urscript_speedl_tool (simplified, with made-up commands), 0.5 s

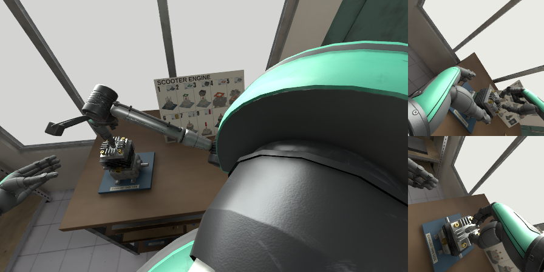R -316 423 374, -1 100 0, -70 -1 72, 23, tips 15 28 124, 23 66 126, 6 65 125, -10 41 66, -21 39 60. L -444 428 267, 75 11 65, 64 -35 -68, 96, tips 15 12 123, 21 -106 124, 4 -106 125, -13 -107 122, -28 -104 102. Base. Head -54 48. Camera 643, 0 74 67, 100 0 0

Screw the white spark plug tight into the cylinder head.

right: speedl(in_tool([0.001, 0.000, -0.003, 0.01, 0.00, -1.12]), a=5)
right: rq_move(195)
right: set_thumb([0.000, 0.000, 0.000])
right: set_index([0.000, 0.000, 0.000])
right: set_middle([0.000, 0.000, 0.000])
right: set_ring([0.000, 0.000, 0.000])
right: set_little([0.000, 0.000, 0.000])
left: speedl(in_tool([0.000, 0.000, 0.000, 0.00, 0.00, 0.00]), a=5)
left: rq_move(0)
left: set_thumb([0.000, 0.000, 0.000])
left: set_index([0.000, 0.000, 0.000])
left: set_middle([0.000, 0.000, 0.000])
left: set_ring([0.000, 0.000, 0.000])
left: set_little([0.000, 0.000, 0.000])
set_base([0.000, 0.000, 0.000])
set_head([0.00, 0.00])
